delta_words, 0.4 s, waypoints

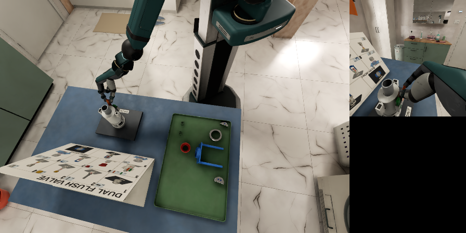R -326 575 340, -15 78 -60, -97 0 24, 2, tips 15 34 125, 16 57 126, 7 43 69. Base. Camera 1582, -7 91 40, 100 7 0

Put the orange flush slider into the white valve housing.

R right 1 down 3 away 4 cw 1 close 2t500503499i500497499m500500500 B500500500
